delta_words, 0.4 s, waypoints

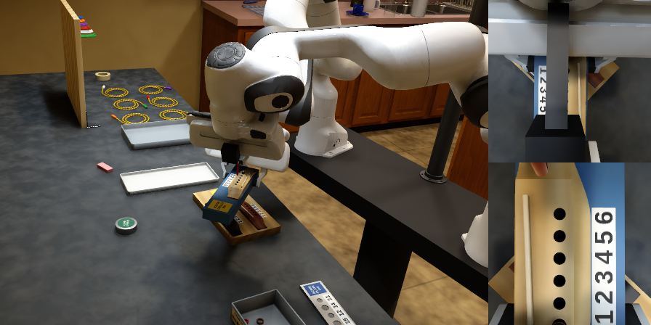R 40 566 1036, -15 88 -45, -95 -1 30, 60. L 27 480 968, 14 91 40, 96 -3 -28, 5. Camera 693, 4 45 89, 100 -8 0

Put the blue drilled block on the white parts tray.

R right 2 up 2 away 4 ccw 1 close 5 L right 4 down 4 away 16 tipaway 0 close 5
